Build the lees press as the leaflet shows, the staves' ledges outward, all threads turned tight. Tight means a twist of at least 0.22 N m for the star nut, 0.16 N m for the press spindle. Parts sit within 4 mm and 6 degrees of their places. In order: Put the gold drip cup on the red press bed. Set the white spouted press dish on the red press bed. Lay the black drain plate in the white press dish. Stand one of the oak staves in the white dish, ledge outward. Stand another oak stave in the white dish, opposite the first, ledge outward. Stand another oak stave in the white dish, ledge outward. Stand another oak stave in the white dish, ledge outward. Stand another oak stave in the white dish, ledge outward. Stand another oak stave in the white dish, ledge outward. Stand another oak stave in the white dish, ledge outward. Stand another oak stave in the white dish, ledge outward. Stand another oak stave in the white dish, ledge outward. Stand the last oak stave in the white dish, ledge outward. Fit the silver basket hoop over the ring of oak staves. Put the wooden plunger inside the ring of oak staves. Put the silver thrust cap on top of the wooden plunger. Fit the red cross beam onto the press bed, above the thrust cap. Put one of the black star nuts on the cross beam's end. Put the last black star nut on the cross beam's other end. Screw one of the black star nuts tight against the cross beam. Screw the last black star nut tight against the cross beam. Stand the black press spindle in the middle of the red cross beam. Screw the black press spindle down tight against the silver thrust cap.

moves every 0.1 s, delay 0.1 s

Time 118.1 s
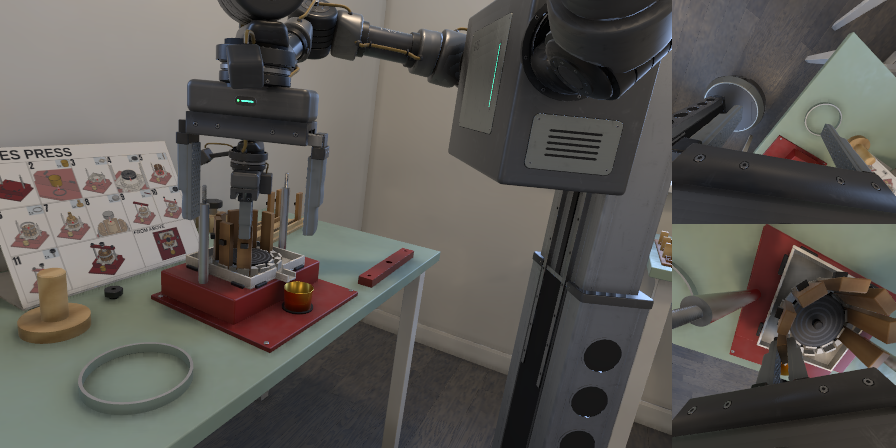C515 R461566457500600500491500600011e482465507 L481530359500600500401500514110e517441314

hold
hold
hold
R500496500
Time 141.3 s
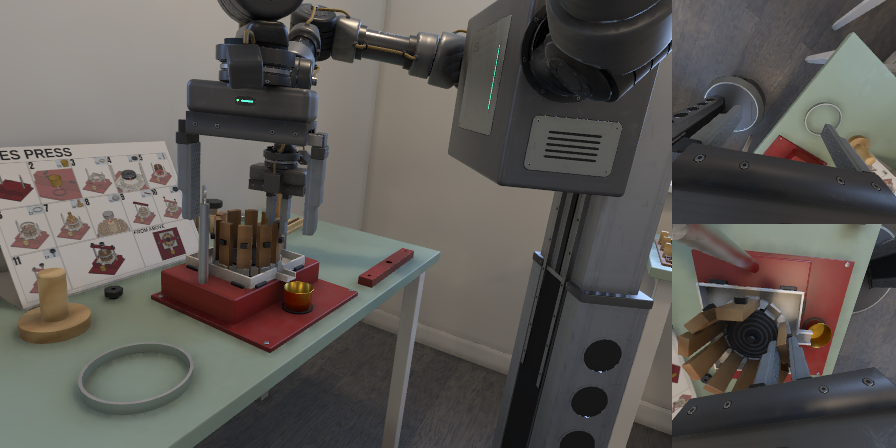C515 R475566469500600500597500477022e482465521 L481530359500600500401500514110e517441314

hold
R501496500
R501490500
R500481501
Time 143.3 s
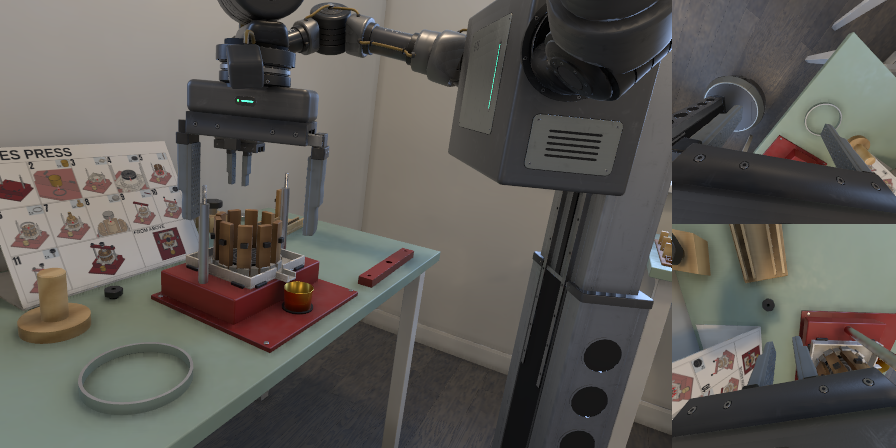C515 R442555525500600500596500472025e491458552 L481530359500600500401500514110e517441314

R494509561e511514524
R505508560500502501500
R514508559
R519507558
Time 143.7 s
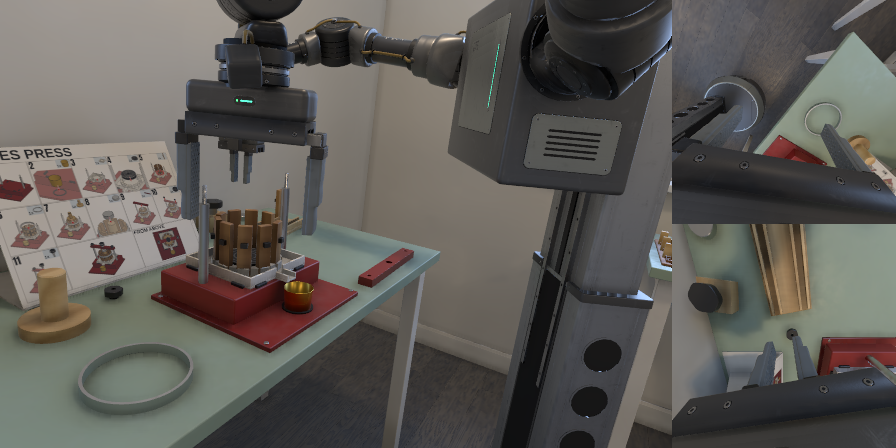C515 R440558548500600499595499470025e495464562 L481530359500600500401500514110e517441314

R520507557501501500500e523510531
R521507558501502500500e523511529
R521508557e521508524
R521508558500502500500e520509522
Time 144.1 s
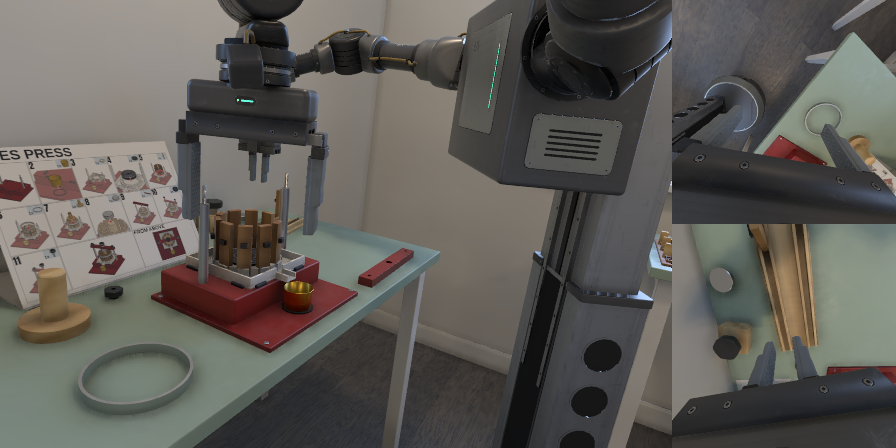C515 R447561573500600500595500468025e504468575 L481530359500600500401500514110e517441314

R521508557e517511518
R520506555
R518506549501501500500
R514505539e505511505
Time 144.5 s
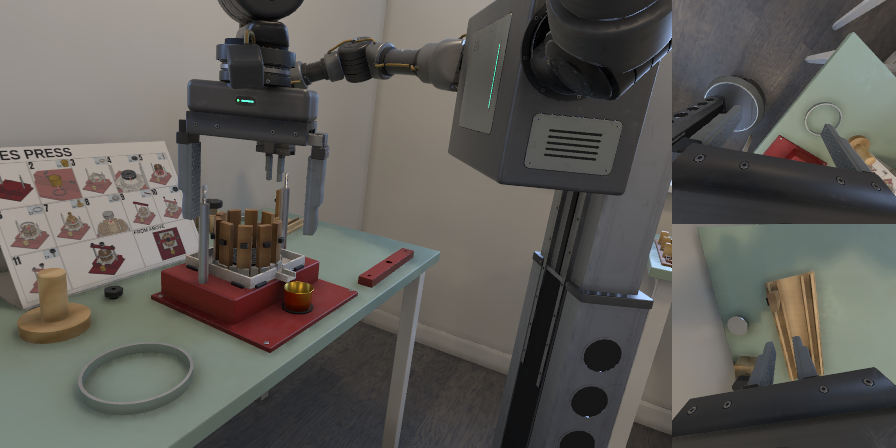C515 R456565600500600500594500466025e511472583 L481530359500600500401500514110e517441314

R510503526500501500500e502510503
R505502513
R502500505
hold
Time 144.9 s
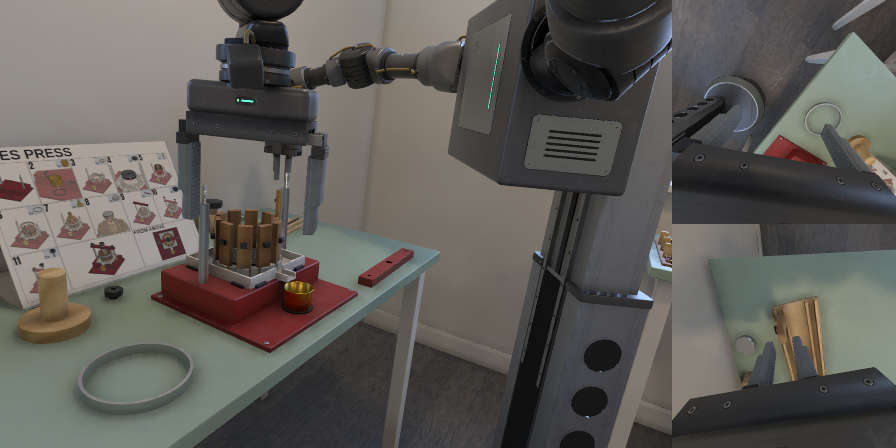C515 R460566610500600500594500465025e512476584 L481530359500600500401500514110e517441314

hold
hold
hold
R499507500
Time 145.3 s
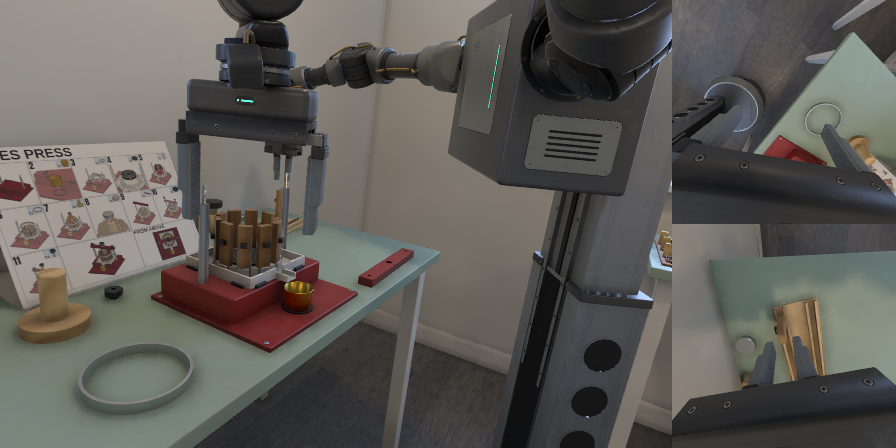C515 R460566610500600500594500465025e512476584 L481530359500600500401500514110e517441314

R498514500
R498522500
R498526501
R499523501
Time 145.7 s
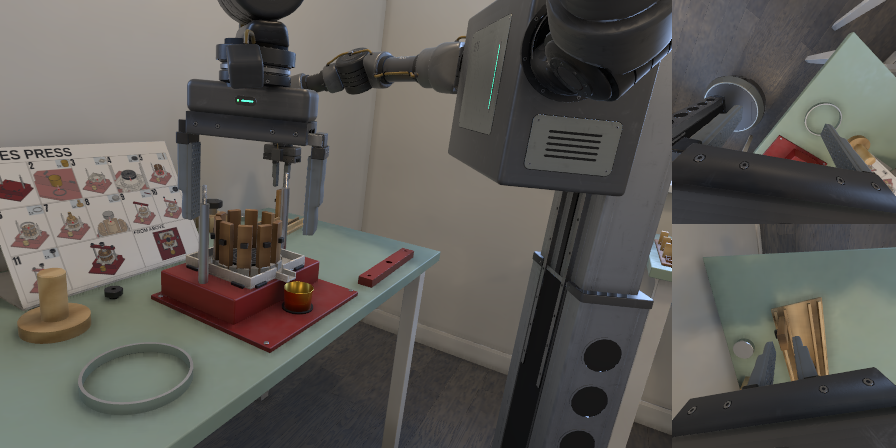C515 R459573610500600500594500465025e511480583 L481530359500600500401500514110e517441314

R500517500
R500509500
hold
R500500500
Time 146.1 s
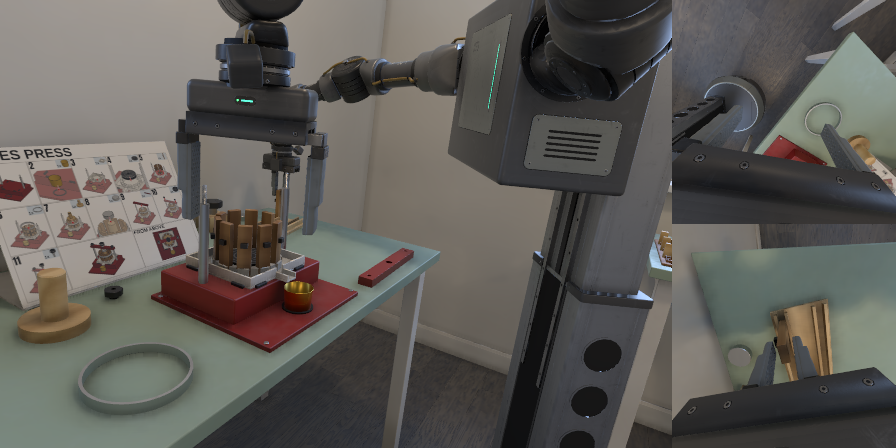C515 R459579610500600500594500465025e509485580 L481530359500600500401500514110e517441314

hold
hold
R500499500500500500475
hold
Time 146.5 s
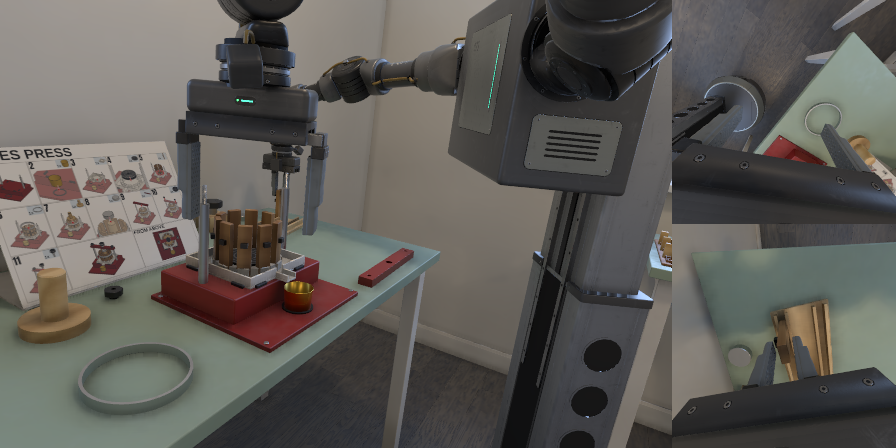C515 R459579610500600500594500465025e509485580 L481530359500600500401500514110e517441314

hold
hold
hold
hold
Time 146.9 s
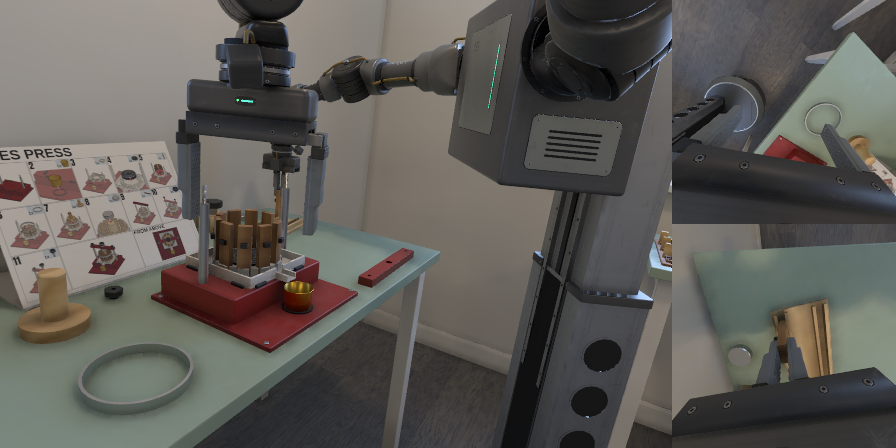C515 R459579610500600500594500465011e509485580 L481530359500600500401500514110e517441314

R500496500
R500490500
R500482498500498500500
R501475494500495500500
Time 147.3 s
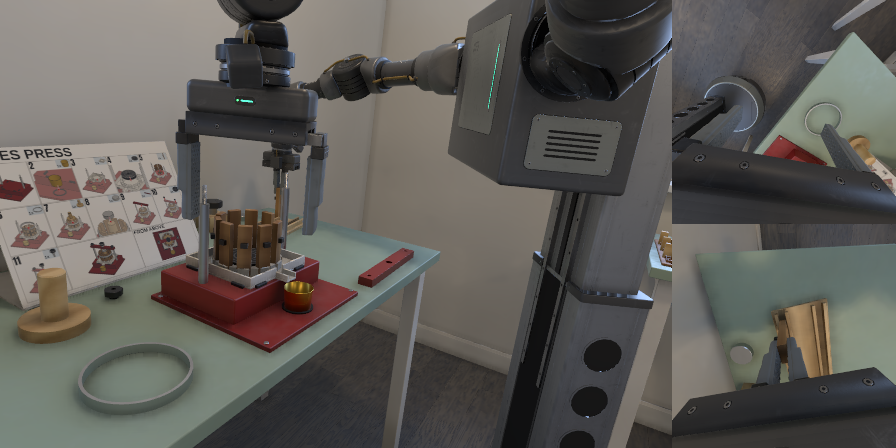C515 R459576610500600500594500466011e509484581 L481530359500600500401500514110e517441314

R502472489500490500500
R502475483500484500500
R502478479500480500500
R502480477500479500500
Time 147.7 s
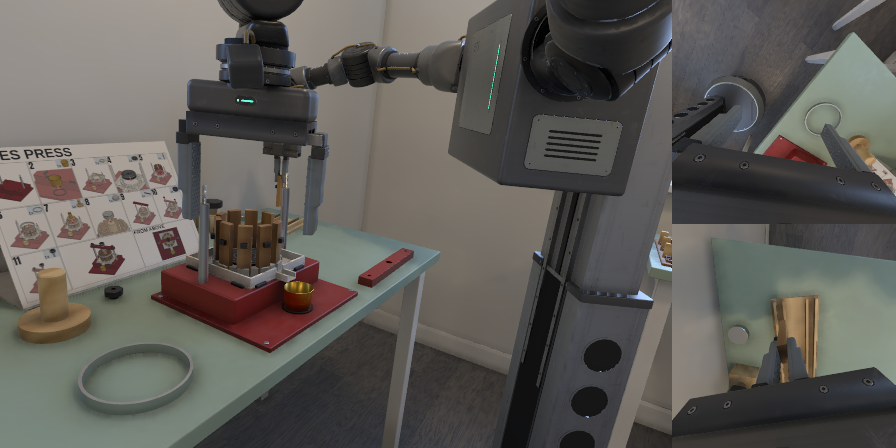C515 R460566605500600500599500483011e514475585 L481530359500600500401500514110e517441314

R503477472500474500500
R504472465499467500500e509474504
R504466458499461499500
R504464455500458499500
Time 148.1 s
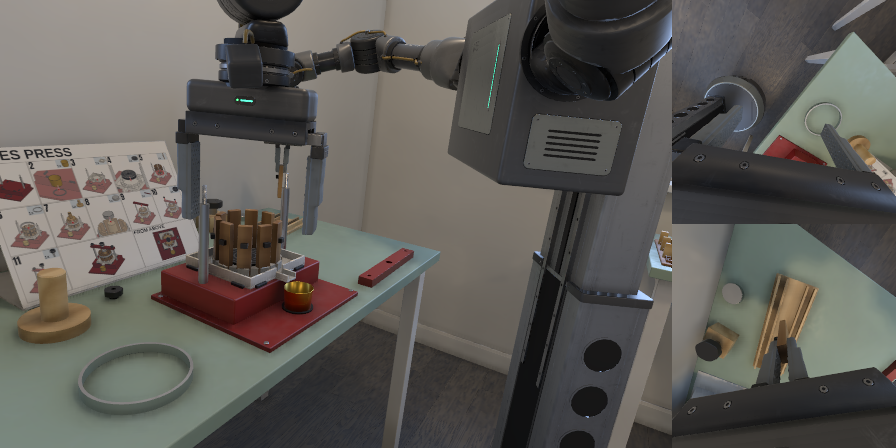C515 R461557594499600500598501519011e519465589 L481530359500600500401500514110e517441314

R504463454500456500500
R504462453499456500500
R504462453499456499500
R504463453500456499500e495470486
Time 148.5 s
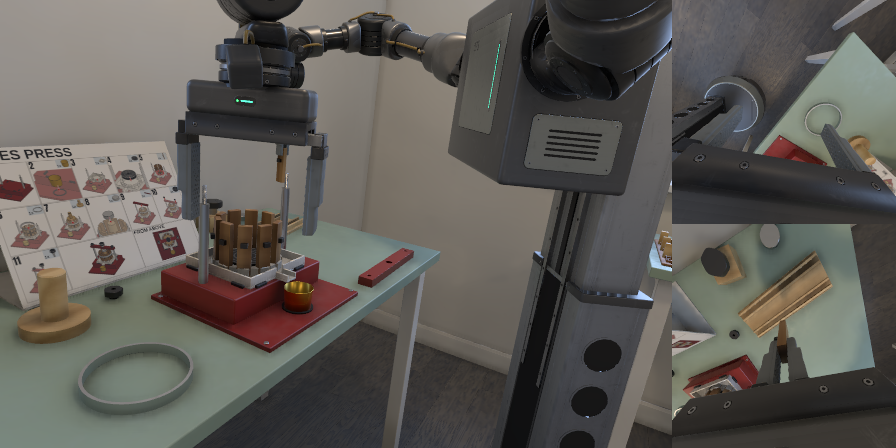C515 R463539572499600500562501579011e521454588 L481530359500600500401500514110e517441314

R504463453500456499500
R504463453499456499500
R504467452499457499500
R504473450500457499500e490471476
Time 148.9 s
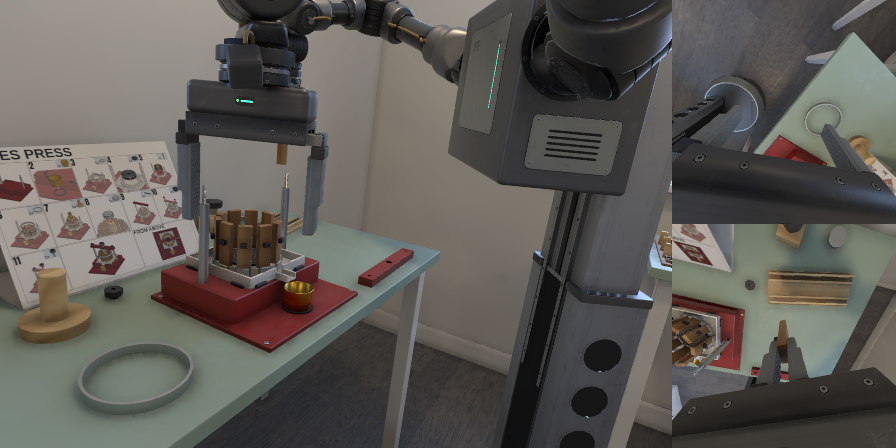C515 R466523552499600500501500600011e519442582 L481530359500600500401500514110e517441314

R504481447500456499500e488470471
R504489444499456499500e486476470
R505496441499456499500e483484469
R505499441499456500500e479492469
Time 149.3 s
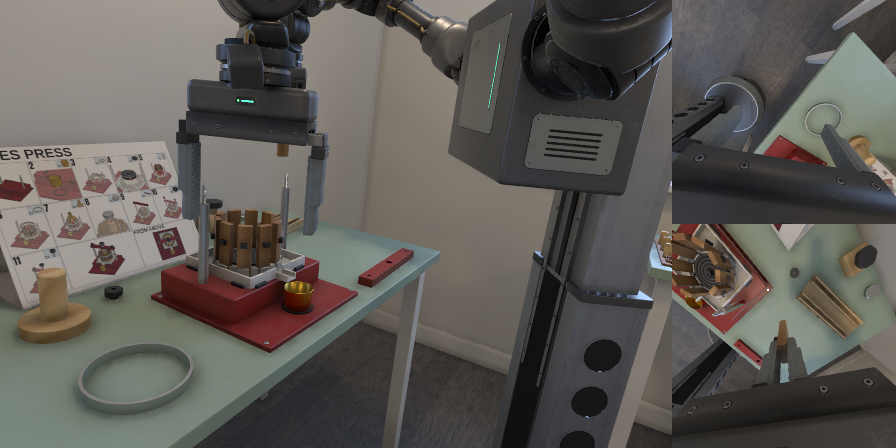C515 R468516530500600500440500580011e514431570 L481530359500600500401500514110e517441314

R505500441499457500500
R505500441499457500500
R505500442500457500500
R505500441500457500500
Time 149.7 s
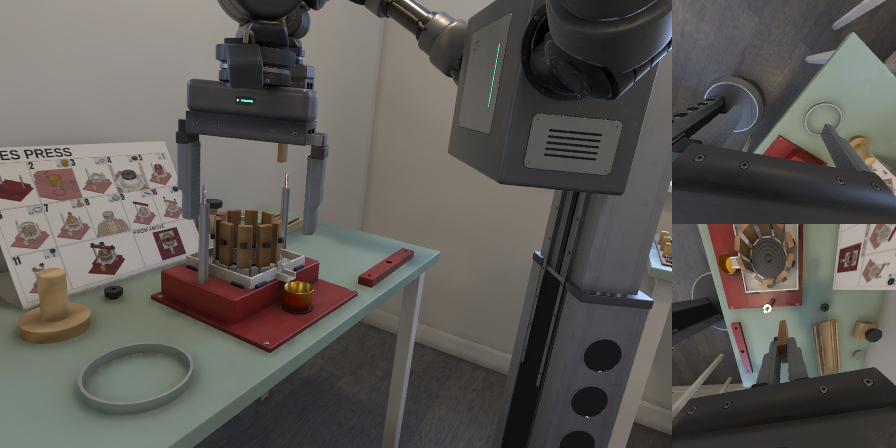C515 R471516508500600500407500536011e506427555 L481530359500600500401500514110e517441314

R505505446499461499500
R504514452499464499500
R503527464499472500500e482511467
R502540478500483500500e481520476
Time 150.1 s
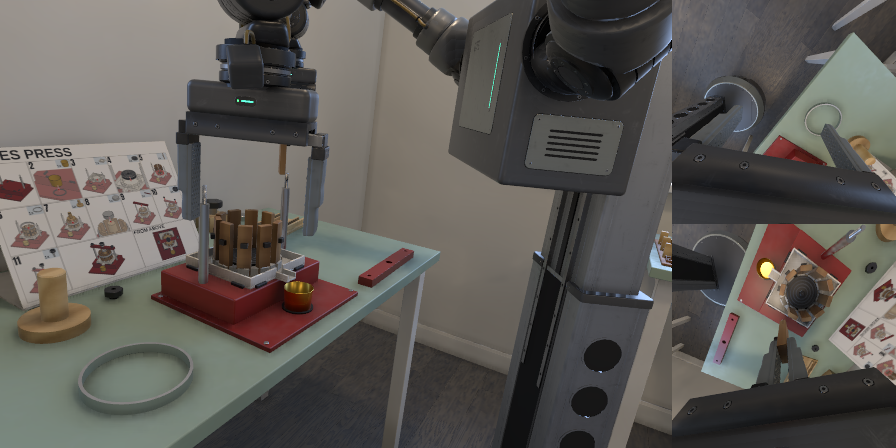C515 R474520483501600500404501472011e498426537 L481530359500600500401500514110e517441314

R501550489500492500500e480530485
R500555496499497500500
R500556500
R500553501
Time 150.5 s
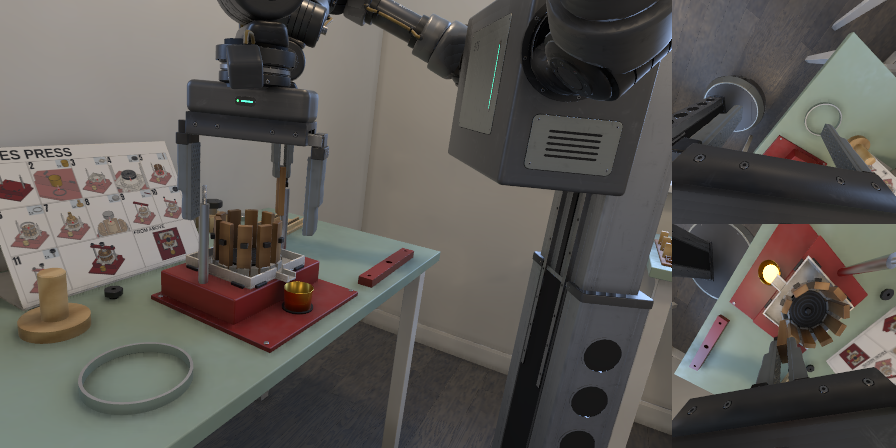C515 R474542478502600500408501461011e490438529 L481530359500600500401500514110e517441314

R500544501
R501530500
R500515500
R500505500500500501500
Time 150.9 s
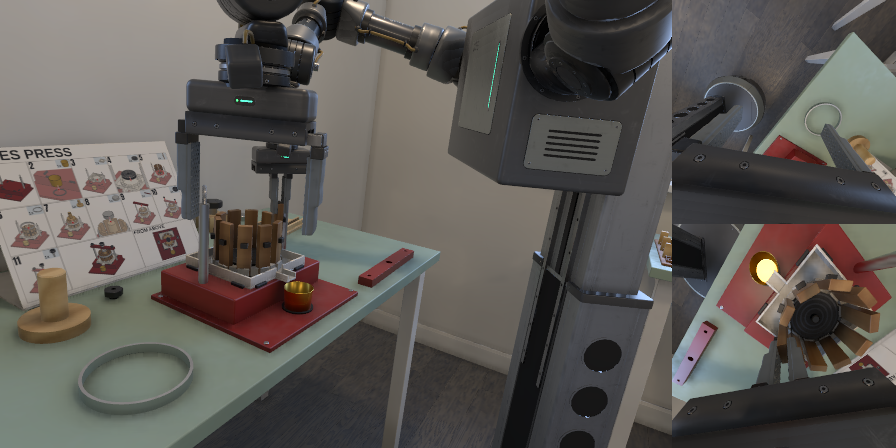C515 R474559478501600500408501461011e485452527 L481530359500600500401500514110e517441314

hold
hold
hold
hold
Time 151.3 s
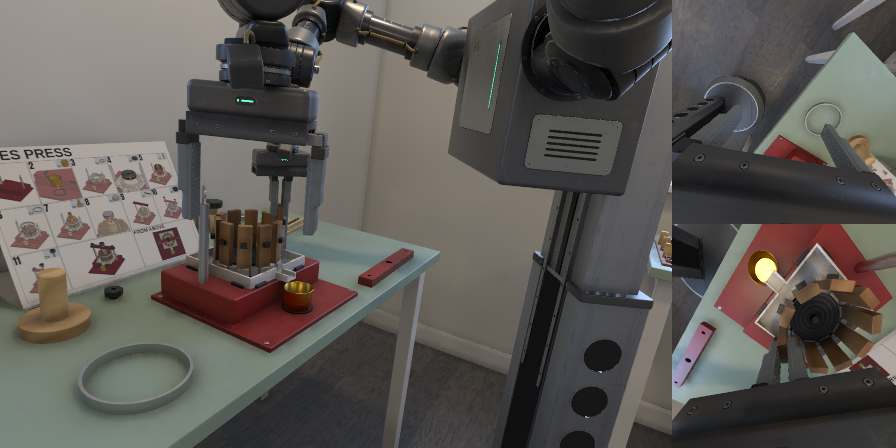C515 R474559478501600500408500461011e485453527 L481530359500600500401500514110e517441314

R501502500
R501504499500499500500
R500505499
R499505500
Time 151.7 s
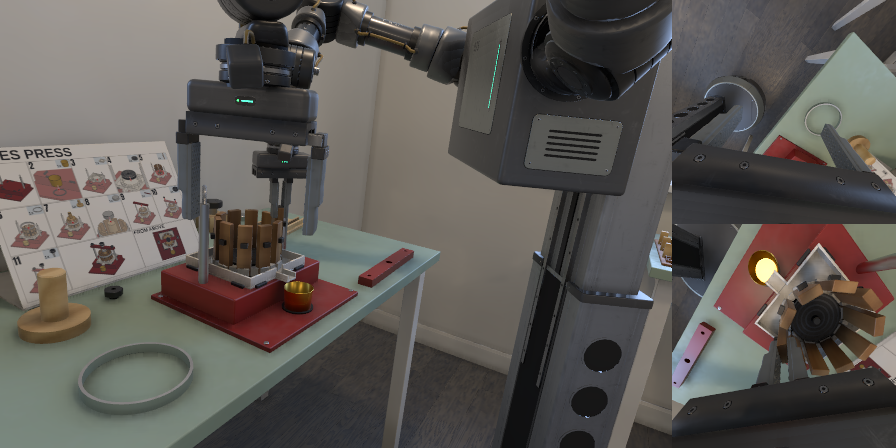C515 R474560478501600500408501460011e484454527 L481530359500600500401500514110e517441314

R500507500
R500509500
R501510500
R501510500
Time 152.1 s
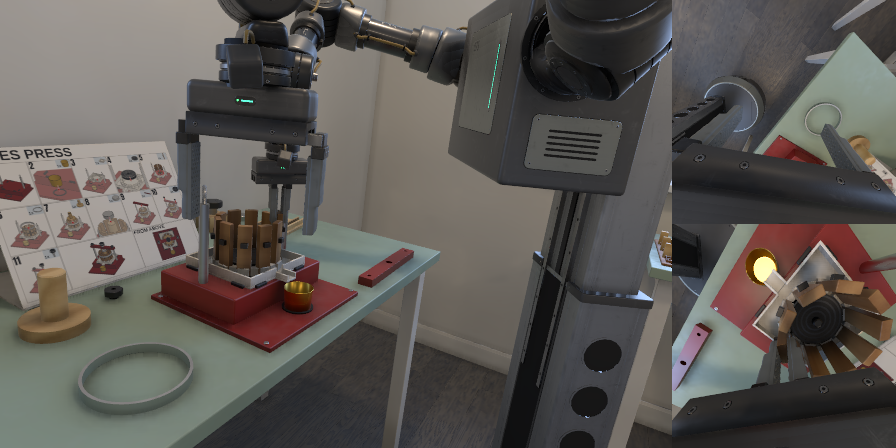C515 R474564478500600500408500460011e484456526 L481530359500600500401500514110e517441314

R501506500
hold
hold
R501501500500500500514 L500500500500500500460
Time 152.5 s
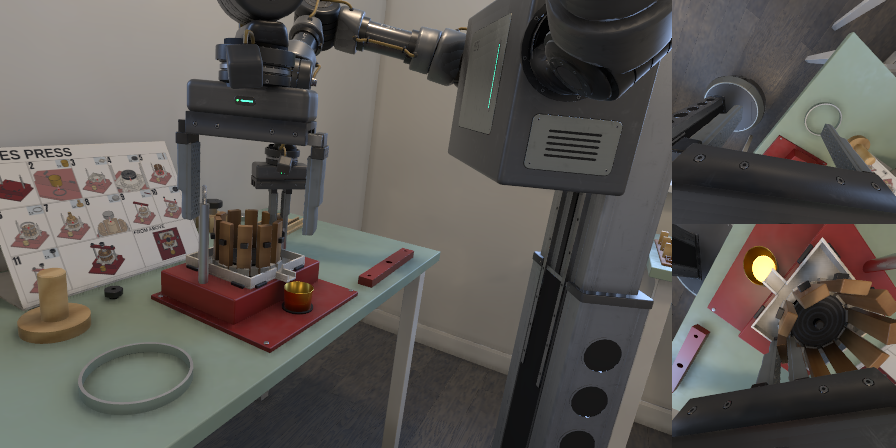C515 R474566478500600500408500460011e483458526 L481530359500600500401500514110e517441314

L500500500500500500460
L500500500500500500460
L500500500500500500460
L500500500500500500460
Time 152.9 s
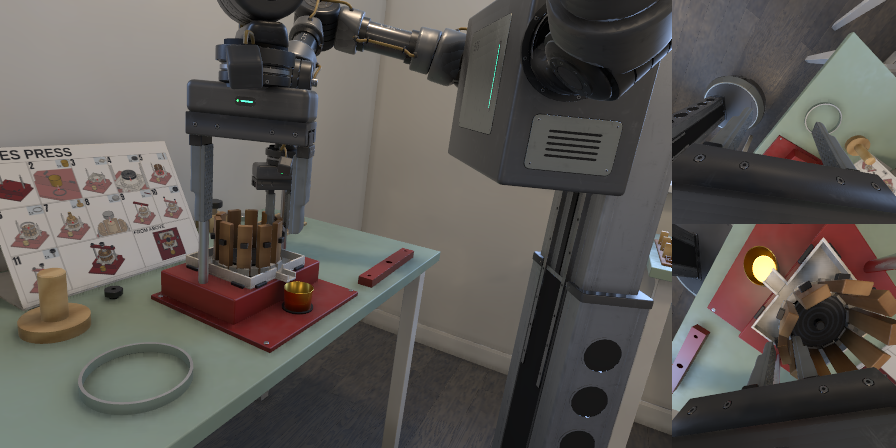C515 R474566478500600500408500460025e483459526 L481530359500600500401500514076e517441314

L500499500500500500460
L501499500500500500462
hold
hold
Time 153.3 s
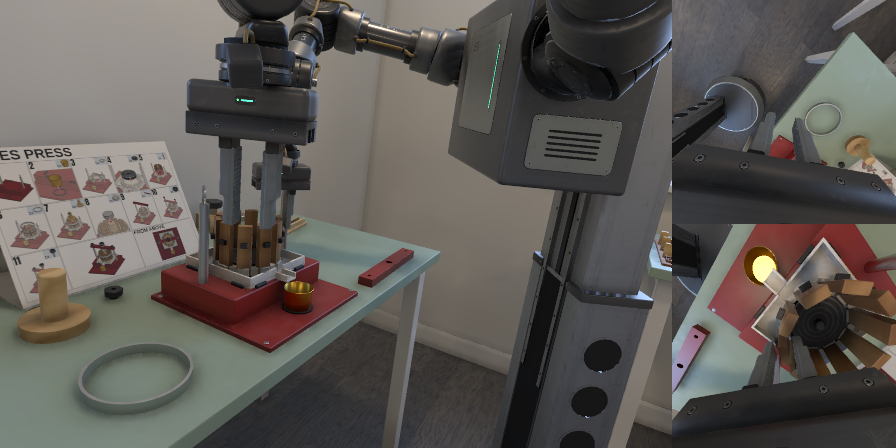C515 R474566478500600500408500460025e483459526 L481530359500600500401500514025e517441314

hold
R500496500 L496500502500498500500
R500489500e502489500 L490500505500495500500
R499478501e505479501 L479500510500488500500
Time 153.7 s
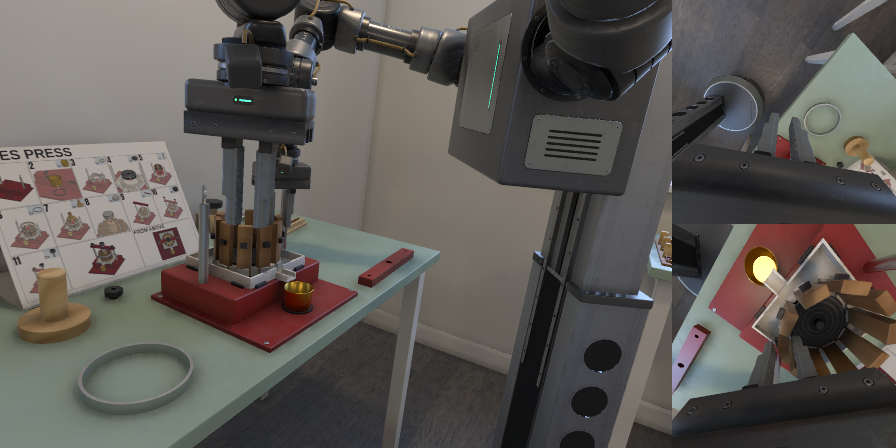C515 R474565478500600500408500460025e483458526 L480530359500600500401500512016e517441314

R499467501 L466500516500480500500
R501459506 L458500520500476500500
R503453515 L455500522500474500500
R507455527 L461500519500477501500e476499530
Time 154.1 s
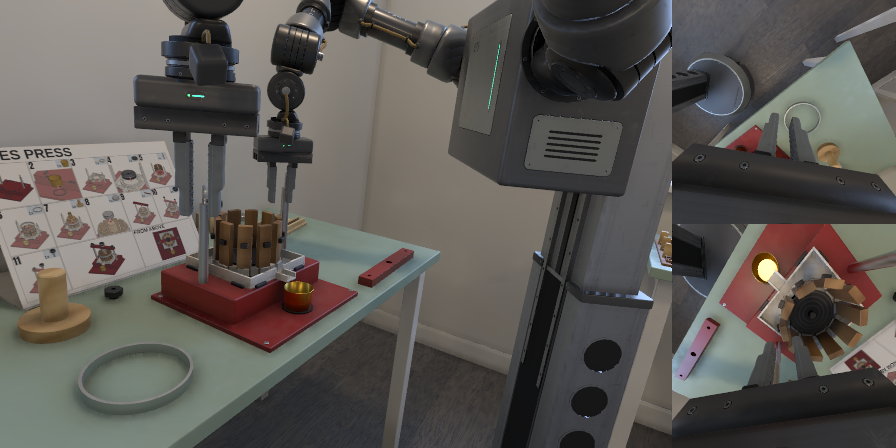C515 R474550479500600500408500460025e486447528 L465530365501600500402501483016e507441323

R510463540 L473499513500484501500
R512474550 L486499507499492501500
R513482556 L495499503500497501500
R513486560e533491552
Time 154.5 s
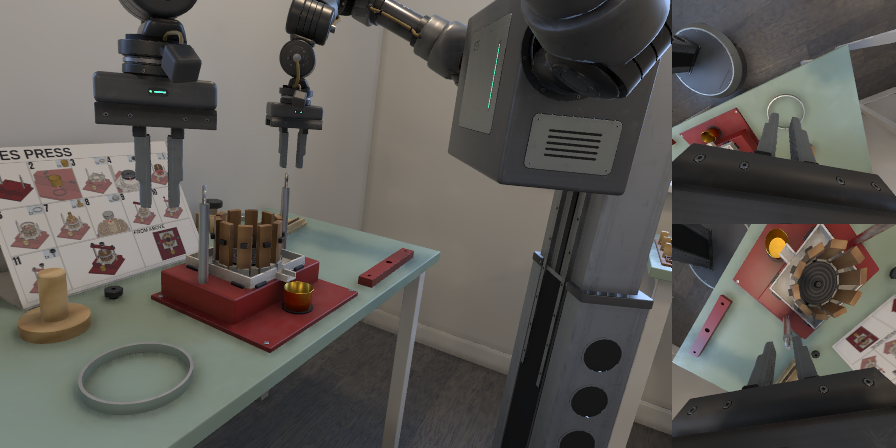C515 R478536497500600500408500460025e496436545 L454530370501600500407500463016e499441333

R514488562e536501556
R513489555e534508550
R510491546e530506538
R508493536
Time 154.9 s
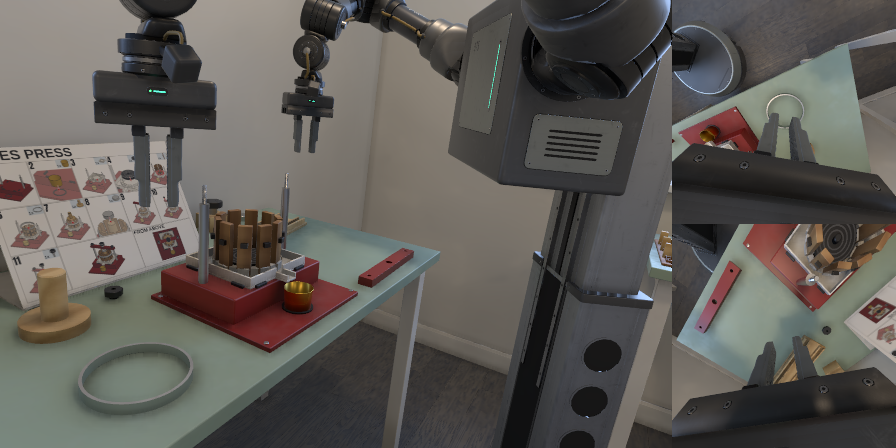C515 R483530522500600499408500460025e510436569 L454530370500600500407500463016e499441333

R506495527
R504496522
R504497521
R505498521
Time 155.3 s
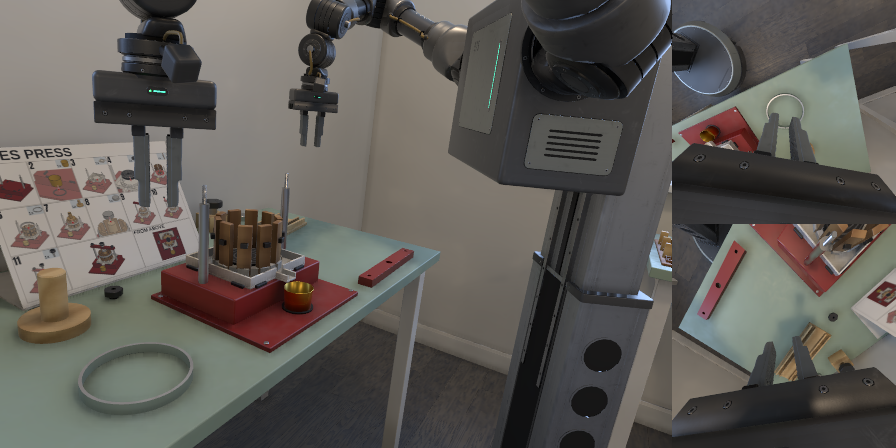C515 R485528533500600500408500460025e519437579 L454530370500600500407500463016e499441333

R505499522
R504502519
R503505514
R502506509
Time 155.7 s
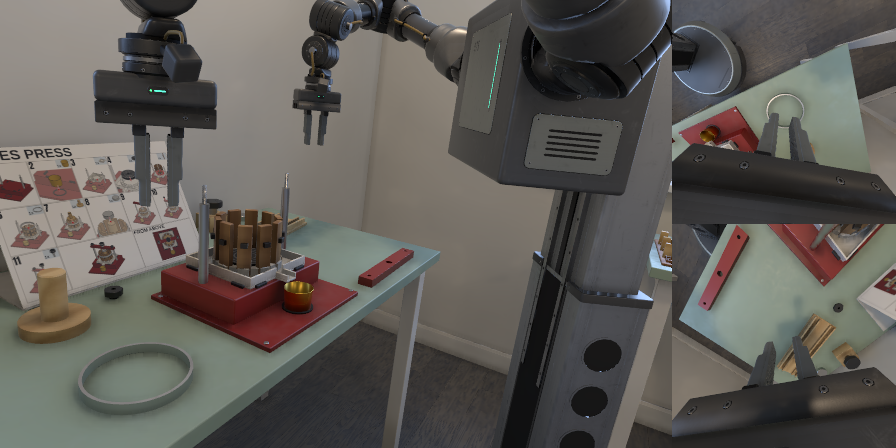C515 R487529542500600500408500460025e525439585 L454530370500600500407500463016e499441333

R501503504
hold
hold
B504500498
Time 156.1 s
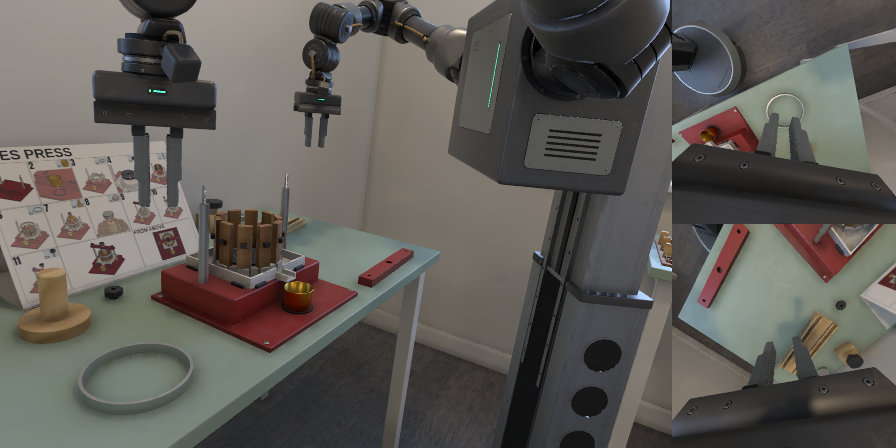C515 R487530544500600500408500460025e526441586 L454530370500600500407500463016e499441333

B517500491
B533500483
B544499479
L493504502 B548499477
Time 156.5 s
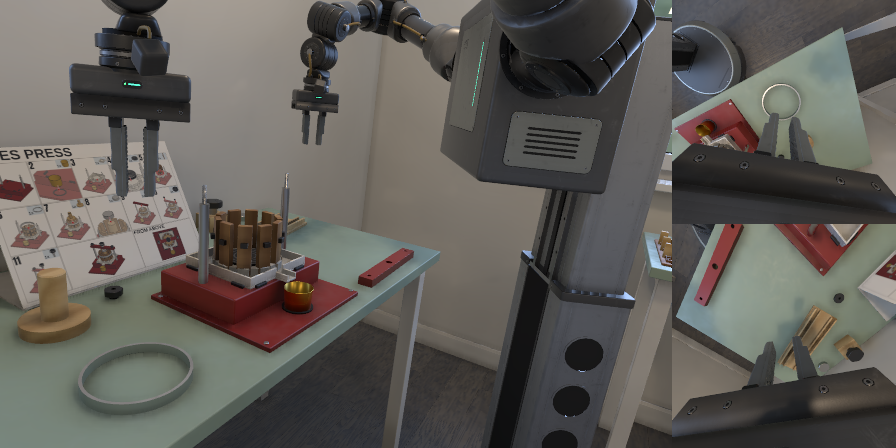C515 R483529549499600500407499464025e524440589 L443529376499600500406499467016e488441336

R497502501 B544500479
B533500485
B517500491
hold
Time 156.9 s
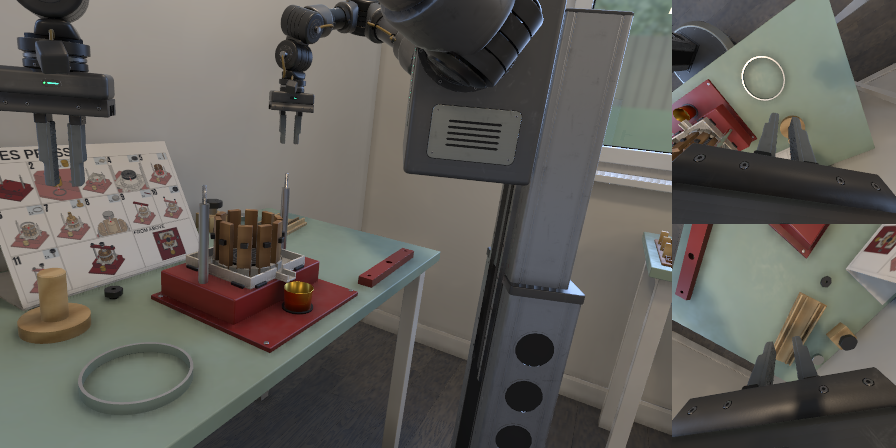C515 R469531557501600500405501470025e514441594 L419531387501600500404501473016e463441345

hold
hold
hold
hold
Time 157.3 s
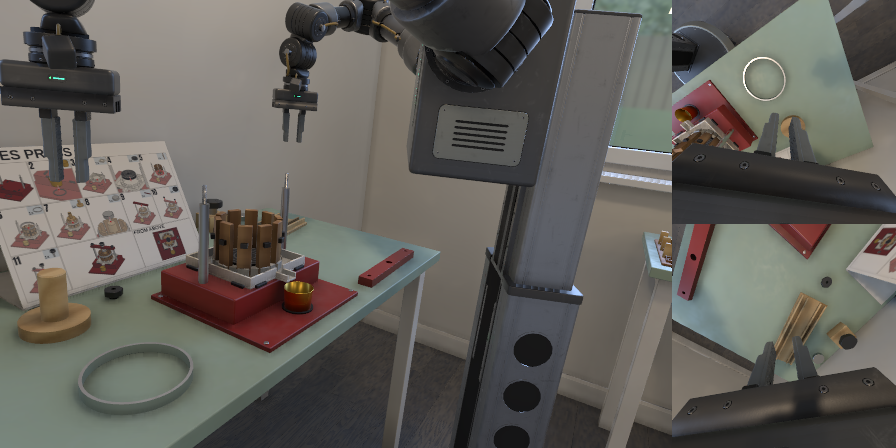C515 R471529556500600500405500470025e514440595 L421529386500600500404500472016e461441345

hold
L502499499
hold
hold
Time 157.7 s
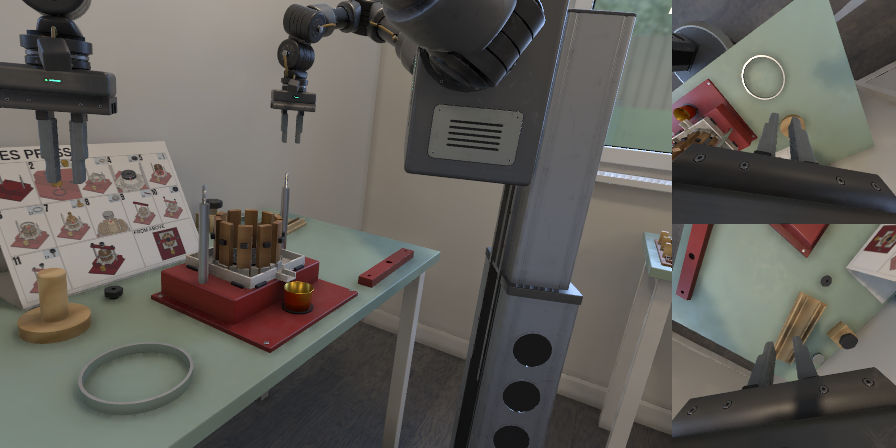C515 R471530557500600500405500470025e514441595 L420530387500600500404500473016e461441345

hold
L499508501
L500518500
L500533499
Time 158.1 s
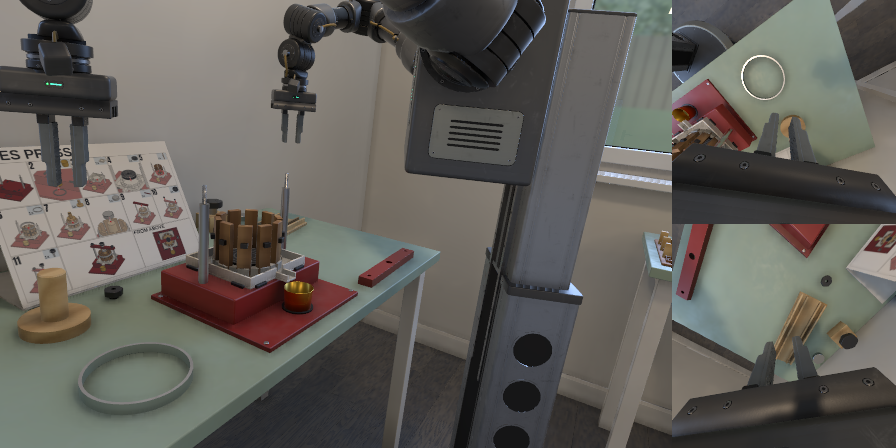C515 R471530557500600500405500470025e514441595 L420532387500600500404500473016e461441345

L499547499
L499560500e487540501
L499565501e487547502
L499566501
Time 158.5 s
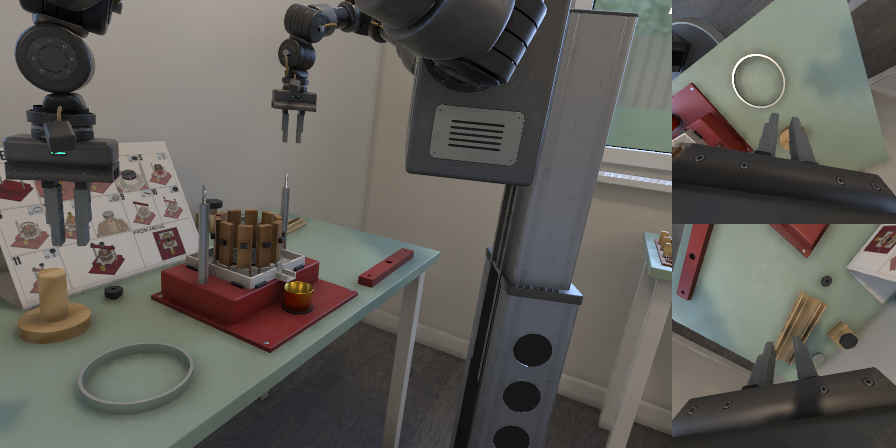C515 R471530557500600500405500470025e514441595 L420550387500600500404500473016e456453346

L499564501
L500561500
L500554500
L500540500
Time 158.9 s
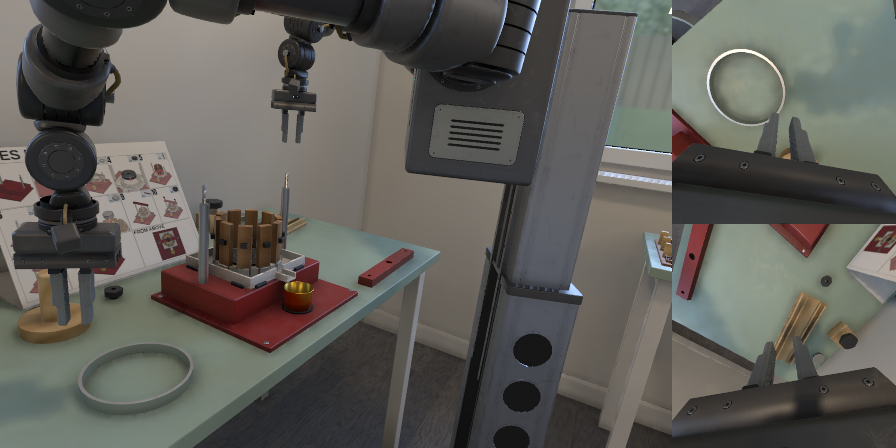C515 R471530557500600500405500470025e514440595 L419580387501600500404501473016e452473349

L500524500
L499510500
hold
L500500500
